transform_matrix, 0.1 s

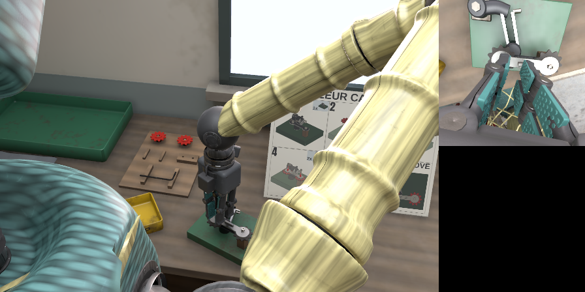R 554 -135 120, -1 0 -100, -59 -81 0, 17. Camera -182 -251 897, 77 12 -62, 15 -99 -1
matrix: 0.805 -0.593 -0.007 0.554 -0.593 -0.805 -0.001 -0.135 -0.005 0.004 -1.000 0.120; gripper: 0.017

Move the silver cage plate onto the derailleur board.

matrix: 0.494 -0.869 0.000 0.554 -0.869 -0.494 -0.004 -0.142 0.003 0.002 -1.000 0.118
